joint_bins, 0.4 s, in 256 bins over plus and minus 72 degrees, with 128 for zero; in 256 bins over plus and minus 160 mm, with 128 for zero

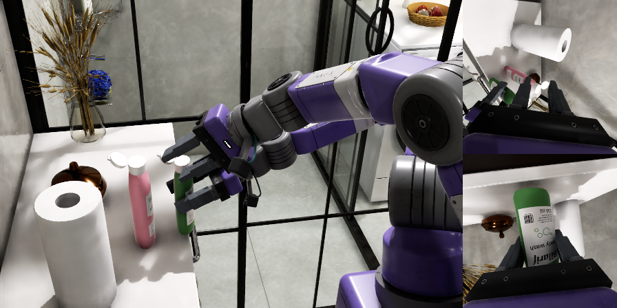R joints 121 71 78 121 -8 5 -94, 391 -456 99, 93 15 -33, -16 99 0, 59. L joints -70 54 -4 86 -73 43 9, 392 -335 263, 76 -26 -60, 57 -19 80, 35. Torso joints 367. Camera 431 416 791, -14 -82 -56, -99 16 0

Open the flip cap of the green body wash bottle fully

111 129 128 83 127 166 129 137 127 123 131 130 133 132 124 96 128
